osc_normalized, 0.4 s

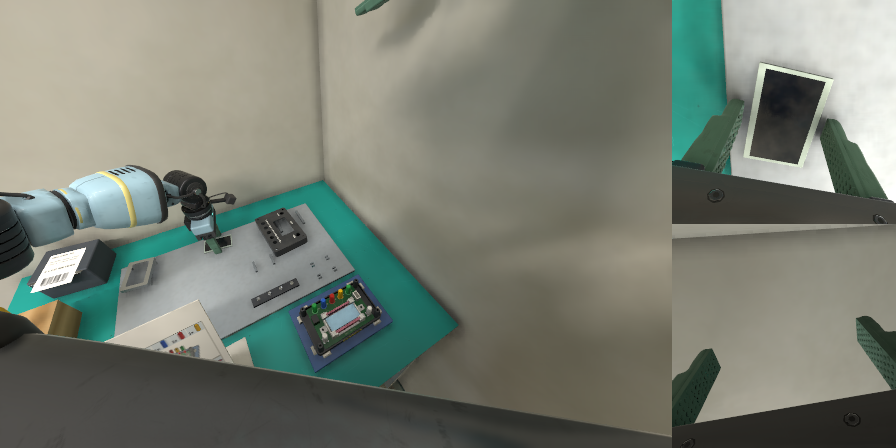R 632 53 1461, 76 56 -33, -17 -33 -93, 110. L 523 439 881, 0 0 -100, -87 -49 0, 63. Base. Camera 127 11 1418, 69 9 -71, 14 -99 0

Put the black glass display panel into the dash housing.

[0.000, 0.000, 0.000, 0.000, 0.000, 0.000, -1.00, 0.001, -0.001, -0.002, 0.000, 0.000, -0.010, 0.60, 0.000, 0.000, 0.000]
